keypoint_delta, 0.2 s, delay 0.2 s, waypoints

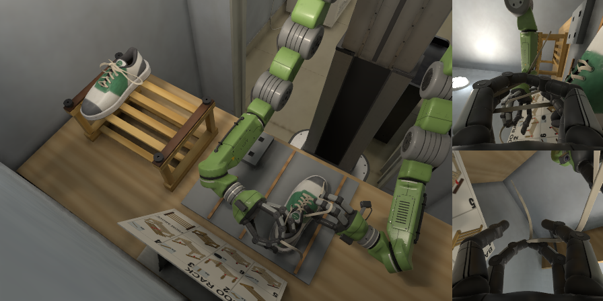R 101 808 203, 68 -1 -73, 63 -49 60, 53, tips 19 -38 147, 18 31 146, -18 6 143, -18 -6 142. L 210 857 317, -81 -20 55, -17 98 11, 0, tips 17 3 130, 18 -7 132, -18 -40 147, -18 32 146. Base. Camera 1024, -4 87 49, 100 4 0

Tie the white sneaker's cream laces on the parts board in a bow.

R504510509518508511501476510t500501500i500500500m500490495r500510495 L500500500t501484486i500528476m500498500r500500500 B500500500
